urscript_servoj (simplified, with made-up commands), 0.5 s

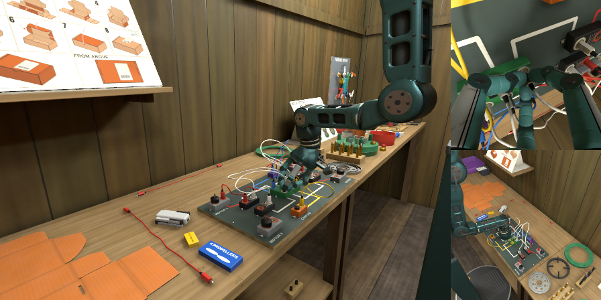R joints 10 -16 101 -8 -89 -59, 317 10 50, 34 39 -86, 55 66 52, 5, tips 0 -8 148, 11 6 150, -10 6 151. Torso joints 824. Base. Camera -90 690 396, 69 -68 -27, -71 -71 -3
servoj([0.1683, -0.2782, 1.7668, -0.1408, -1.5543, -1.0289])
rq_move(247)
set_thumb([0.000, -0.008, 0.148])
set_index([0.011, 0.006, 0.150])
set_middle([-0.010, 0.006, 0.151])
set_torso([0.824])
set_base([0.000, 0.000, 0.0000])

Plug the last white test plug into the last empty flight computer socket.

servoj([0.1725, -0.2770, 1.7635, -0.1397, -1.5496, -1.0316])
rq_move(201)
set_thumb([0.000, -0.024, 0.153])
set_index([0.020, 0.012, 0.152])
set_middle([-0.020, 0.012, 0.152])
set_base([0.000, 0.000, -0.0004])
